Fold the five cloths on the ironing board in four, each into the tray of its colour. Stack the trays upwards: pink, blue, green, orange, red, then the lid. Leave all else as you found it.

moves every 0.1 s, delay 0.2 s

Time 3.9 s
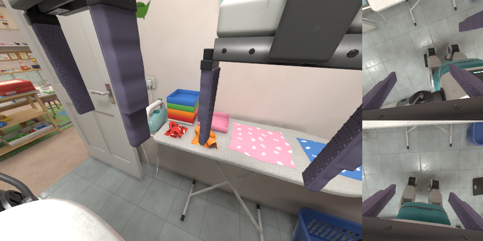C532 R528541283500600500584500445128e581488232 L476530289500600500584500445128e406489283 E534532

hold
E491500
E468502
E436504
E403505
E377506
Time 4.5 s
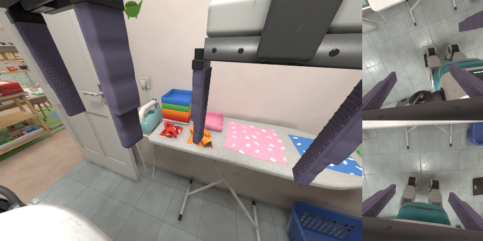C533 R519541286500600500591500460128e580488245 L467530284500600500592500460128e398488266 E524532

E363507
E363507
E377507
E403505
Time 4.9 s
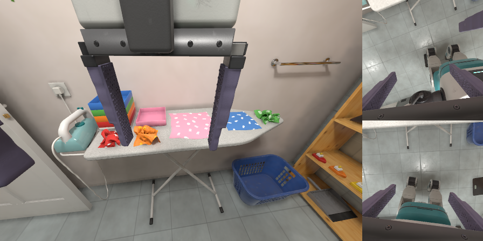C535 R485541286500600500599500516128e559487284 L443529255500600500599500516128e395488203 E491534

E438504
hold
hold
hold
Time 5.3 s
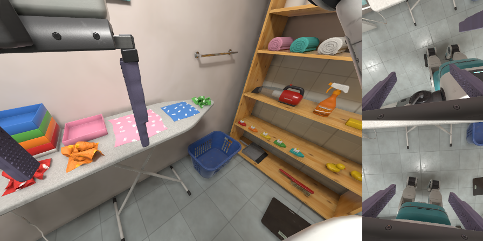C535 R471540279500600500591500542128e542487297 L438529238500600500591500542128e406487175 E475535

hold
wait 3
B501500495
B504500484
B508500470
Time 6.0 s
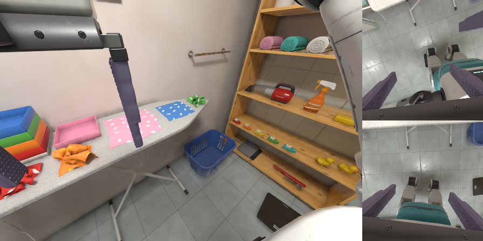C536 R470540278500600500590500543128e542487297 L438529237500600500590500543128e407487175 E475535

B512500457
L500500502 B514499447
R501500501 B516499438
B518499431
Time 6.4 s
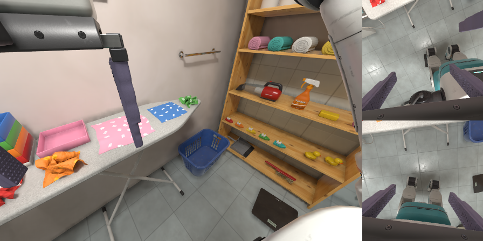C535 R470540278500600500590500543128e542487297 L438529238500600500590500543128e407487175 E475535

B520499427
B520498426
B519498427
B518499431
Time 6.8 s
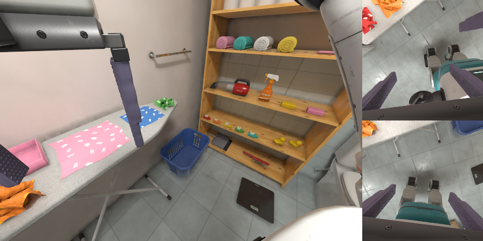C536 R470540278500600500590500543128e544487298 L438529238500600500590500543128e406487179 E475535

B516499437
B514499446
B512500456
B509500468
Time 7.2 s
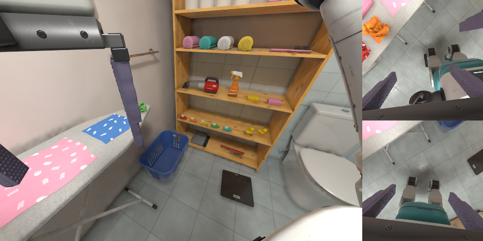C536 R470540278500600500590500543128e542487297 L438529238500600500590500543128e407487174 E475535

R499500499 B505500481
hold
L500500498 B504500507
B510500519
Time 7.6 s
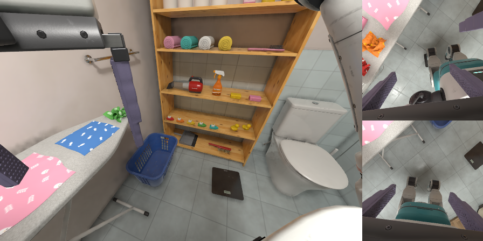C536 R470540278500600500590500543128e542487297 L438529238500600500590500543128e407487174 E475535

B517500530
R498501501 B523501540
L500500500 B529501550
B534502558
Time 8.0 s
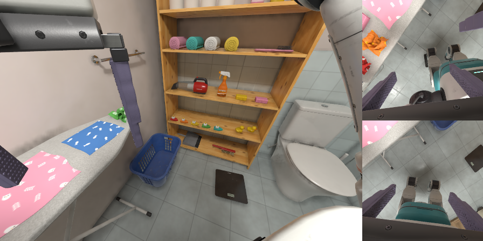C535 R470540278500600500590500543128e539487299 L438529237500600500590500543128e407488174 E475535

B537502565
B540503570
B542503575
B544503577
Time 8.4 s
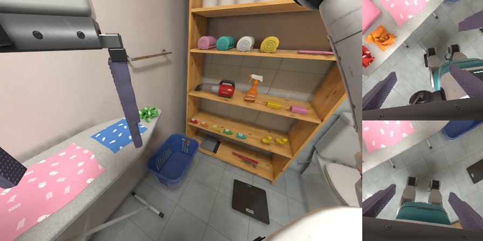C536 R470540278500600500590500543128e541487297 L438529237500600500590500543128e407488174 E475535

R499500500 B544503578
B544503576
L499500499 B542503574
B539503569
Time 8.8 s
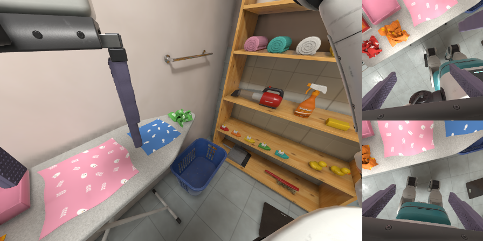C536 R470540278500600500590500543128e538487300 L438529237500600500590500543128e407488173 E475535

B536502563
B532502556
L501500500 B527501548
B521501538
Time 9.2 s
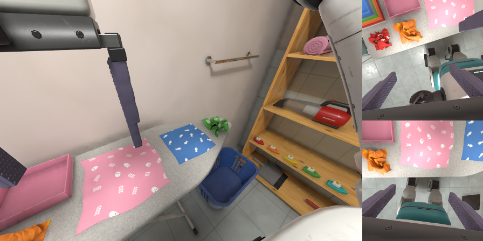C536 R470540278500600500590500543128e541487297 L438529237500600500590500543128e407488174 E475535

B515500527
B509500516
R502500500 L501500500
hold
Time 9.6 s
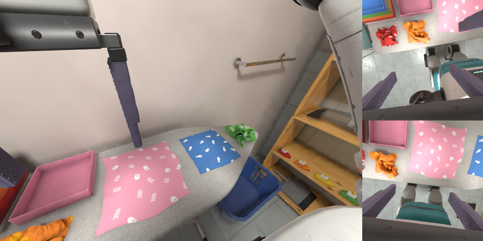C536 R470540278500600500590500543128e541487297 L438529237500600500590500543128e407488174 E475535

hold
hold
hold
R500499500 L500499500
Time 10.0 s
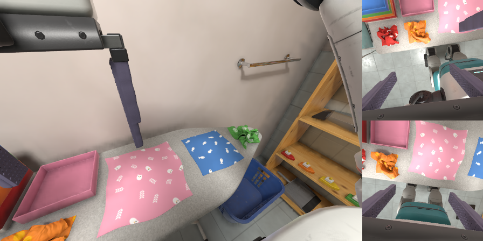C535 R470540278500600500590500543128e542487297 L438529237500600500590500543128e407488174 E475535

R500494500e500494500 L500494500e500494500
R500486500e500486500 L500486500e500486500
R500479500e500480500 L500479500e500480500
R500475500e499478499 L500475500e501478501
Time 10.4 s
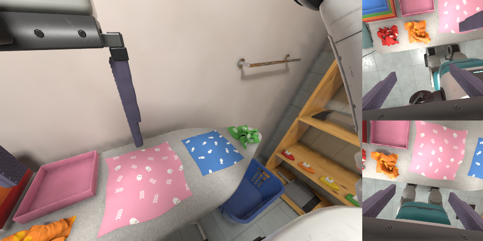C536 R470540278500600500590500543128e542487297 L438529237500600500590500543128e407487174 E475535

R500475500e499478499 L500475500e501478501
R500478500e500479500 L500478500e501479500
R500481500e500480500 L500481500e500480500
R500482500e500480500 L500482500e500480500
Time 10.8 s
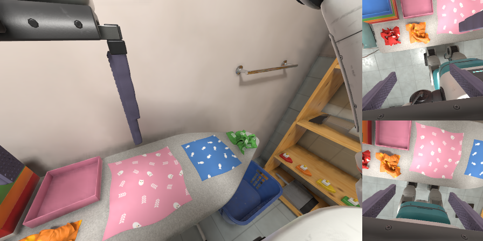C536 R470539278500600500590500543128e541485297 L438527237500600500590500543128e407486175 E475535

R500485500e501481501 L500485500e498481499
R500492500e501487502 L500492500e498488499
L500498500
hold
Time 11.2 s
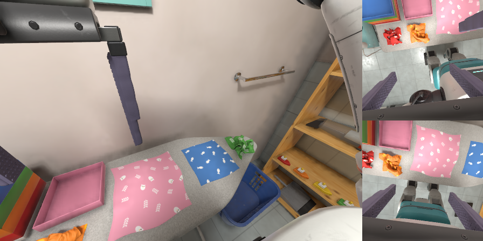C536 R470540278500600500590500543128e542486297 L438529237500600500590500543128e407487174 E475535

hold
hold
E501500
E511507
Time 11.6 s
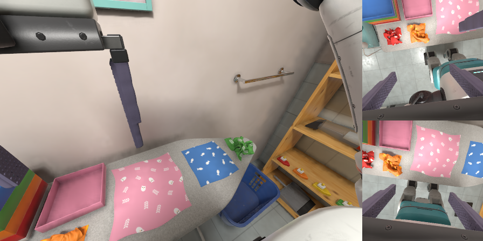C536 R470540278500600500590500543128e542487297 L438529237500600500590500543128e407488174 E475535

E529519
E542528
E538526
hold
hold
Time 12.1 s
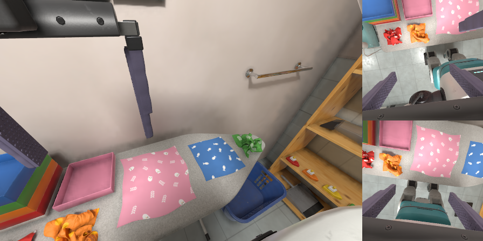C540 R476539282500600500595500532128e549485293 L440527245500600500595500532128e401486186 E482540

hold
hold
hold
hold
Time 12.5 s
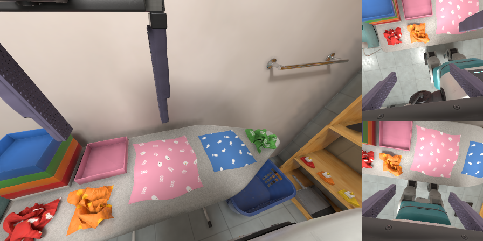C542 R479538284500600500596500526128e553484290 L441527249500600500596500527128e399485192 E485542

R501501500500501500496
R504506504499505500500
R508511509498510501491
R511514511498512501500
R511515512498513501496
R511517512498515501500
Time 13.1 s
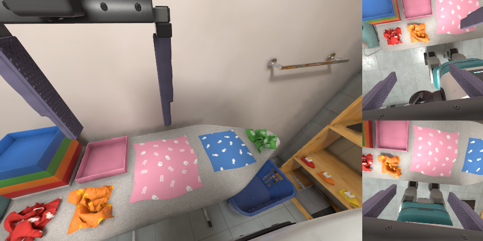C542 R482542287499600498599501514119e557486292 L441527249500600500596500527128e399485192 E485542

R512518513498516502494
R513518514497516502500
R513518514497516502494e519505504
R513519514497516501500e519504502
